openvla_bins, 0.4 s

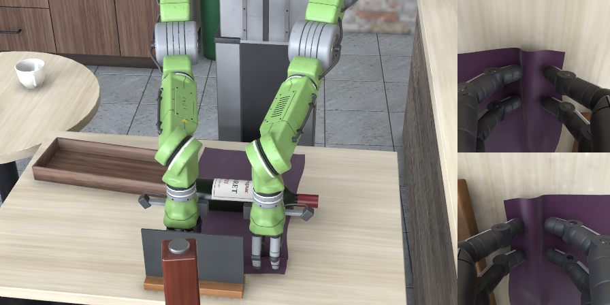R -91 208 1606, 2 84 55, 16 -54 83, 19, tips 18 -17 146, 18 19 147, -18 20 147, -18 -17 146. L 81 219 1583, 2 84 54, -15 54 -83, 20, tips 18 16 147, 18 -20 146, -18 -22 146, -18 17 146. Base. Camera 1069, -2 -84 -55

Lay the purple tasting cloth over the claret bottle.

128 128 128 128 128 128 11 128 133 128 128 124 128 128 125 128 128 132 128 128 128 128 128 128 128 14 128 123 128 128 132 128 128 130 128 128 124 128 128 128 128
